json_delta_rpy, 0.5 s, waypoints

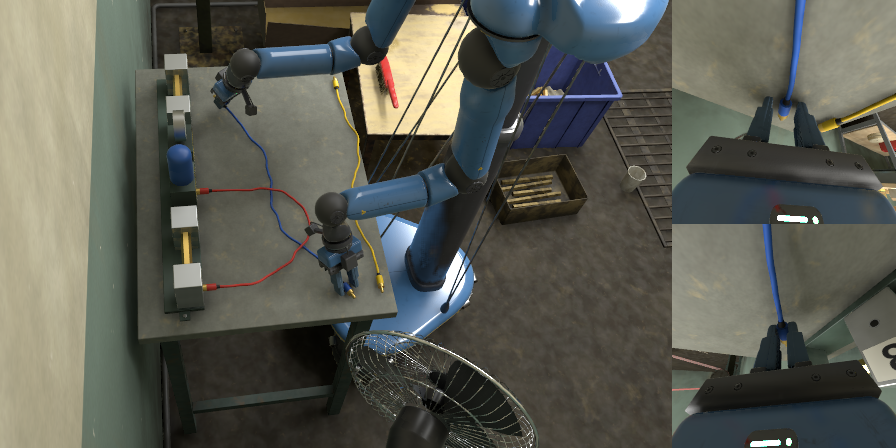R 539 -246 44, 25 -33 -91, 80 61 0, 14. L 292 339 19, -19 38 -90, -90 -44 0, 32. Base. Camera 598 1066 1439, -18 -53 -83, -98 16 11

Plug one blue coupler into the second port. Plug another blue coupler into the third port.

{"right": {"grip": 0.01}, "left": {"position": {"x": -0.1, "y": 0.2, "z": -0.8}, "rotation": {"roll": -0.3, "pitch": -0.4, "yaw": 0.0}, "grip": 0.00}}
